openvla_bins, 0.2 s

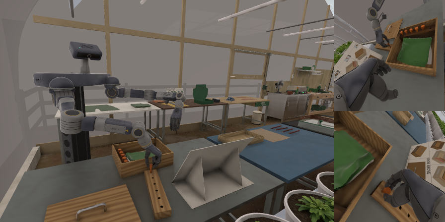R -87 301 923, -19 97 15, 88 10 46, 15, tips 15 30 124, 24 60 126, 6 60 125, -10 40 63, -21 39 57. L 49 120 1211, -4 97 23, 30 -21 93, 58, tips 15 -10 124, 21 -83 125, 4 -84 125, -13 -84 122, -28 -85 109. Base. Camera 589, 3 -97 -23

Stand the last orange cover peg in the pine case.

128 110 124 128 128 128 0 128 128 128 127 127 128 128 127 128 128 128 126 128 128 127 128 128 128 128 128 128 156 128 128 128 128 128 128 128 128 128 128 128 128 128 128 128 128 128 128
